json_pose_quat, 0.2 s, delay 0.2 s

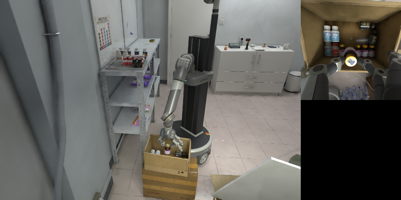R 569 319 606, -7 -6 -100, -62 78 0, 30, tips 0 -28 176, 30 111 168, 0 26 178, -30 111 167. Base. Camera 1325 1140 1577, -53 -72 -46, -80 60 -3
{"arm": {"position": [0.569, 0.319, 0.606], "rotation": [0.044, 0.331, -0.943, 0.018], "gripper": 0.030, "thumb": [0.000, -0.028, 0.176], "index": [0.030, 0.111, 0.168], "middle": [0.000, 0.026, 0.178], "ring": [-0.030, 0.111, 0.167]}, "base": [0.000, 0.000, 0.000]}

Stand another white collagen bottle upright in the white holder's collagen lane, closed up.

{"arm": {"position": [0.567, 0.318, 0.664], "rotation": [0.000, 0.331, -0.944, 0.002], "gripper": 0.016, "thumb": [0.000, -0.025, 0.175], "index": [0.030, 0.110, 0.168], "middle": [0.000, 0.020, 0.176], "ring": [-0.030, 0.110, 0.168]}}
